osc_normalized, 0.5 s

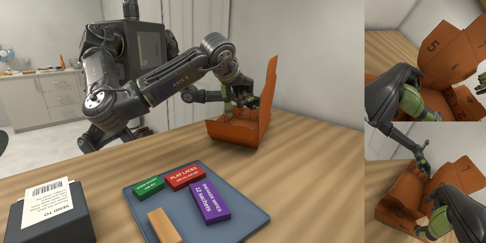R 495 -142 150, 13 14 -98, 14 98 16, 36, tips 15 12 124, 15 81 125, 6 43 74, -10 41 65, -22 40 58. L 520 143 67, -8 -99 -11, -100 8 -4, 64, tips 21 8 123, 15 -98 126, 6 -44 74, -10 -40 66, -22 -39 60. Base. Camera 610 -737 349, -42 83 -38, 90 44 -3

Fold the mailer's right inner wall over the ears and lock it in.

[-0.105, -0.385, -0.052, 0.252, -0.110, -0.077, 0.25, 0.000, 0.000, 0.000, 0.000, 0.000, 0.000, 0.000, 0.000, 0.000, 0.000, -0.004, 0.006, 0.006, -0.001, 0.006, -0.002, -0.002, 0.001, 0.000, 0.000, 0.000, -0.27, 0.000, 0.000, 0.000, 0.011, -0.011, -0.004, 0.000, 0.000, 0.000, 0.000, 0.000, 0.000, 0.000, 0.000, 0.000, 0.000, 0.000, 0.000]
